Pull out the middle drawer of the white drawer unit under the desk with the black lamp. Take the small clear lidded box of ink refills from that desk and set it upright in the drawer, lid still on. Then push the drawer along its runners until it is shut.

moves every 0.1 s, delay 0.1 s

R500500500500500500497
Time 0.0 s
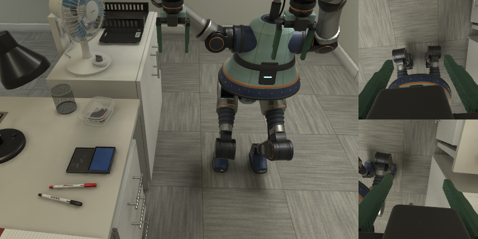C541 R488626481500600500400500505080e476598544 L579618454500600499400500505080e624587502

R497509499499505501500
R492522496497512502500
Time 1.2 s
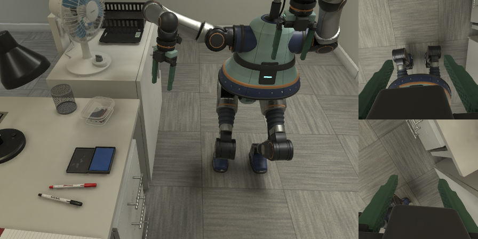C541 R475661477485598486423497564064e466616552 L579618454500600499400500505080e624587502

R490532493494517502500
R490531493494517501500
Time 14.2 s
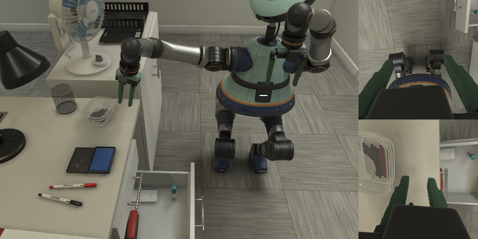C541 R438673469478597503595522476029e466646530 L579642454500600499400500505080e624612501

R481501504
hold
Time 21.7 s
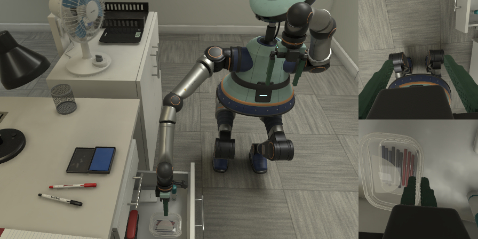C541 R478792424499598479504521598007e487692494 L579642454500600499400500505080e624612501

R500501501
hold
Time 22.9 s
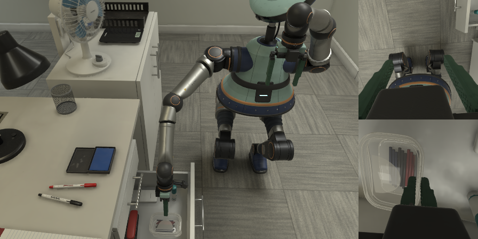C541 R478792424499598479504521598007e487692494 L579642454500600499400500505080e624612501

hold
hold
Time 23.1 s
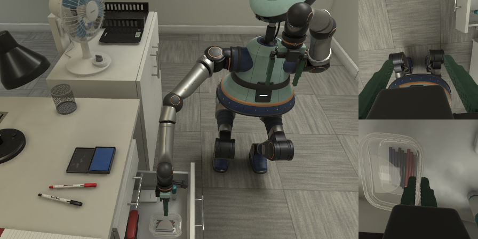C541 R478792424499598479504521598007e487692494 L579642454500600499400500505080e624612501

hold
hold
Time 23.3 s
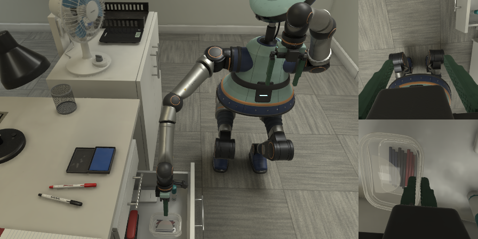C541 R478792424499598479504521598007e487692494 L579642454500600499400500505080e624612501

hold
hold
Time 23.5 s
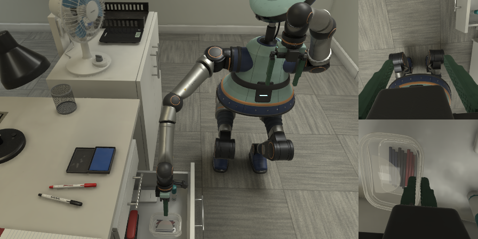C541 R478792424499598479504521598007e487692494 L579642454500600499400500505080e624612501

hold
hold
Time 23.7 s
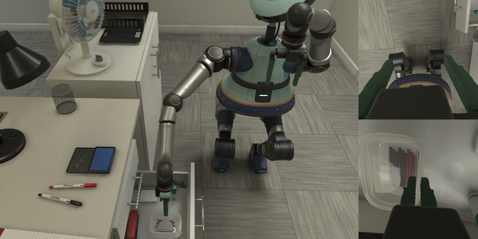C541 R478792424499598479504521598007e487692494 L579642454500600499400500505080e624612501

hold
hold
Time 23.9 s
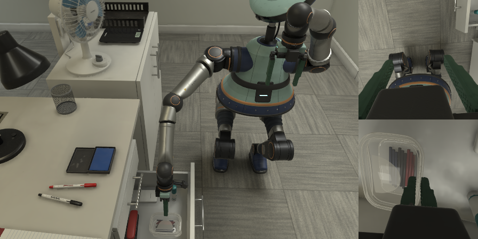C541 R478792424499598479504521598007e487692494 L579642454500600499400500505080e624612501

hold
hold
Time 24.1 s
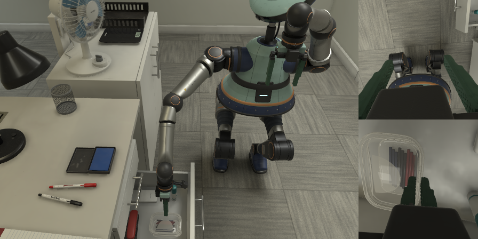C541 R478792424499598479504521598007e487692494 L579642454500600499400500505080e624612501

hold
hold
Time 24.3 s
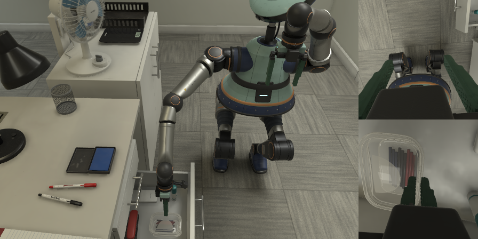C541 R478792424499598479504521598007e487692494 L579642454500600499400500505080e624612501

hold
hold
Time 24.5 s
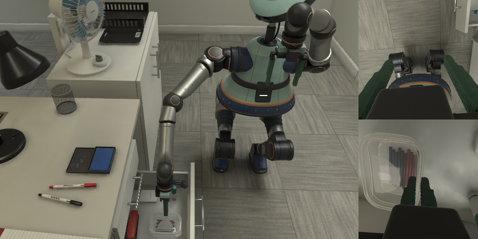C541 R478792424499598479504521598007e487692494 L579642454500600499400500505080e624612501

hold
hold
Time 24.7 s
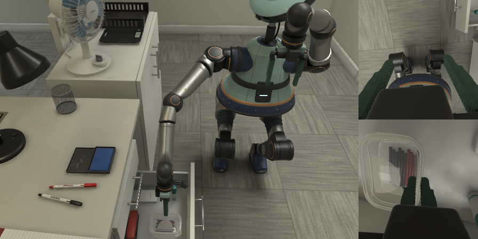C541 R478792424499598479504521598007e487692494 L579642454500600499400500505080e624612501

hold
hold
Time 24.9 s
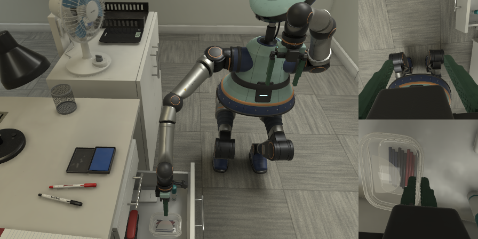C541 R478792424499598479504521598007e487692494 L579642454500600499400500505080e624612501

hold
R500503501
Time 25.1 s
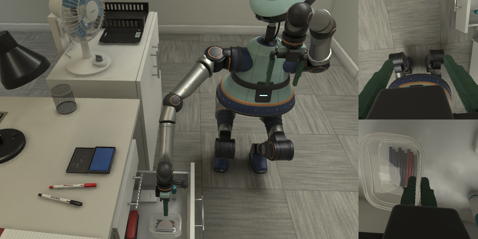C541 R478792424499598479504521598007e487692494 L579642454500600499400500505080e624612501

R500505501500500500513
hold
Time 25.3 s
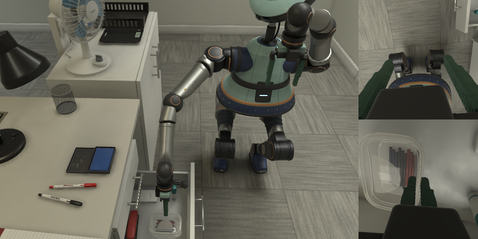C541 R478792424499598479504521598007e487692494 L579642454500600499400500505080e624612501

hold
hold
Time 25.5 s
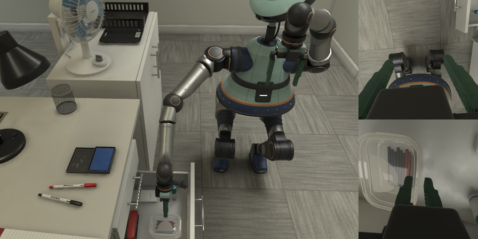C541 R478793424499598478504522598020e487692494 L579642454500600499400500505080e624612501

R501501502
R501487502
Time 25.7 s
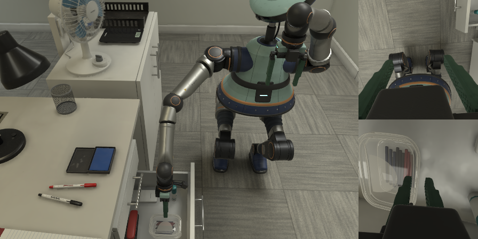C541 R478793424499598478504522598020e487692494 L579642454500600499400500505080e624612501

R502470502501499501500e485473503
R503459501501495504500e484465504
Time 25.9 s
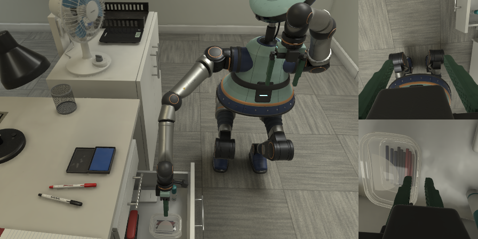C541 R478789424498598479504521598020e486690495 L579642454500600499400500505080e624613501

R506460503502490506500e487466505
R509463503502486508500
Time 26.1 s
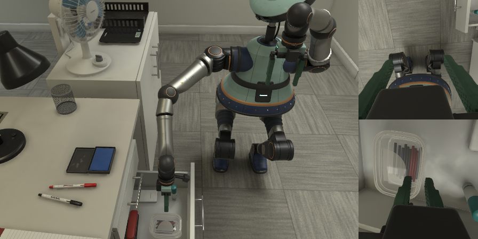C541 R479780424496598479498521598020e482683496 L579642454500600499400500505080e624612501

R510466502502485509500
R510468502502485510500
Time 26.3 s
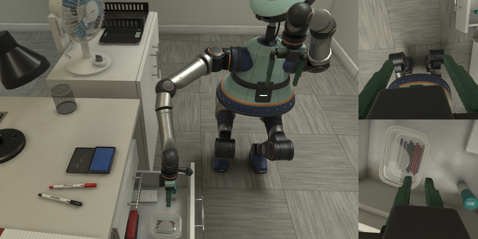C541 R481772424492598480486519597020e480676497 L579642454500600499400500505080e624612501

R511469502502485510500e496484505
R514471502502485510500
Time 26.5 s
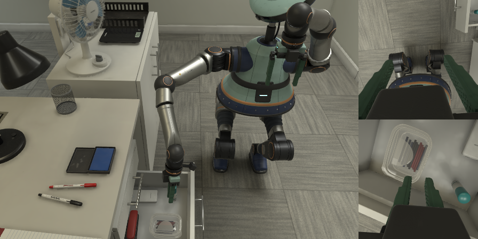C541 R484765424487597480473516595020e479671497 L579642454500600499400500505080e624612501

R515475502502485509500
R519480502503485509500
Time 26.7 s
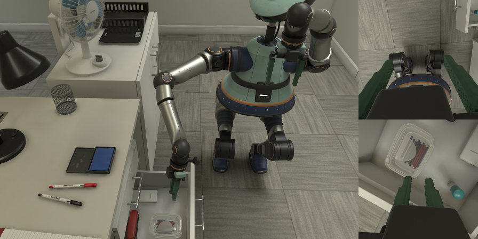C541 R487759425482596479462513592020e478668498 L579642454500600499400500505080e624612501

R522484502503485510500
R526489502504486510500
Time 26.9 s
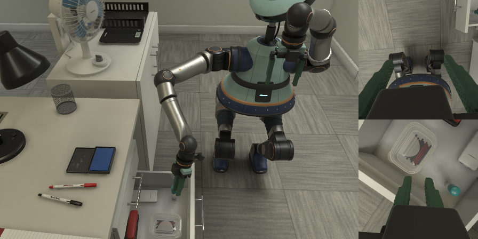C541 R491755425478595479451507587020e479665497 L579642454500600499400500505080e624612501

R528493502504486510500
R530497502505486510500
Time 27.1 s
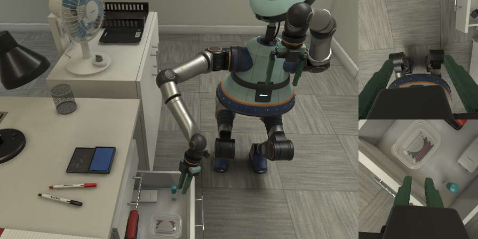C541 R495753425474594479444503583020e481663495 L579642454500600499400500505080e624612502

R532499502505486510500
R533501502505486510500
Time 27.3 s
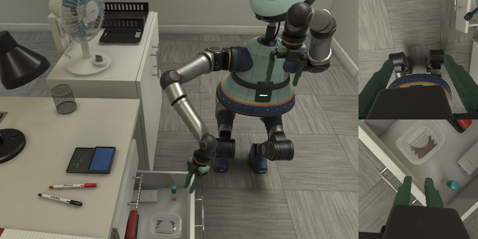C541 R503752425468593480434494575020e485662491 L579642454500600499400500505080e624612502

R533502503505485510500
R530504502505486510500
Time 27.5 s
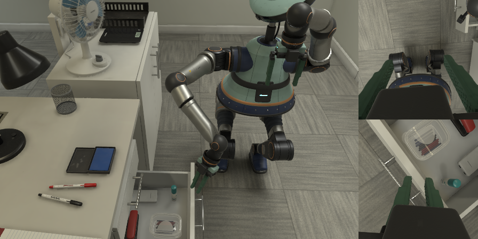C541 R511752426464591480427485566020e491662487 L579642454500600499400500505080e624612502

R526507501505486509500
R522512501506486509500
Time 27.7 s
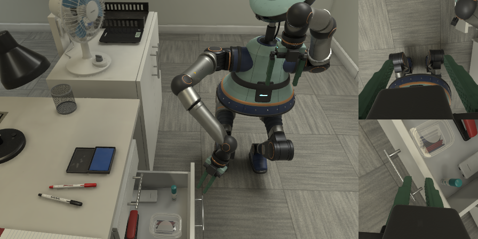C541 R517753426459589479421478558020e496662483 L579642454500600499400500505080e624612502

R517516501507486510504e524516488
R513520500507487510500e522520490
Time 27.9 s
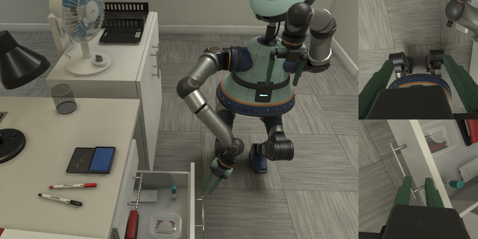C541 R522756426456587479418469548021e502664480 L579642454500600499400500505080e624612502

R508524500507487510503e522521492
R503528500507487510500e518525495
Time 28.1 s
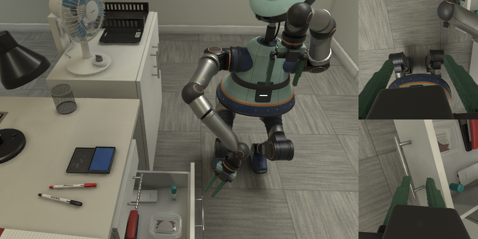C541 R524760426451585479416461538027e507668478 L579642454500600499400500505080e624612501

R500532500507487510503e517530497
R499534499507487510500e516531500
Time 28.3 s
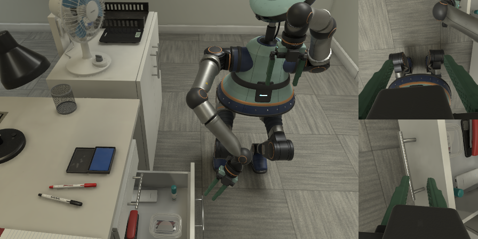C541 R525765426448583479416455530027e511673476 L579642454500600499400500505080e624612502

R497534498507487509500e515532502
R492535497506489508500e515531503
